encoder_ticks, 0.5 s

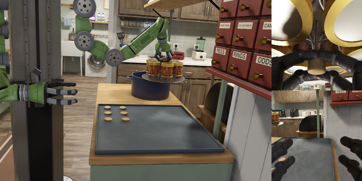R joints 5 -37 51 74 119 -92 25, 446 35 233, 31 95 0, 95 -31 0, 81, tips 18 -48 147, 18 48 146, -18 48 146, -18 -49 146. L joints 66 1 52 81 96 138 78, 179 712 298, -33 49 -81, -84 -55 1, 0, tips 19 6 133, 18 -6 133, -18 -6 132, -18 7 132. Torso joints 824. Base. Camera 1254 -243 485, -79 55 -27, 56 83 7
2103,1625,2625,2895,3399,1001,2329,81,18,-48,147,18,48,146,-18,48,146,-18,-49,146,2800,2058,2639,2964,3141,3622,2934,0,19,6,133,18,-6,133,-18,-6,132,-18,7,132,824,0,0,2048

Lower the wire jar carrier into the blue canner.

2108,1625,2623,2894,3404,994,2329,81,18,-49,147,18,49,146,-18,48,146,-18,-49,146,2799,2052,2660,2962,3126,3643,2916,0,19,-1,127,18,2,127,-18,1,127,-18,-1,127,825,-9,4,2048
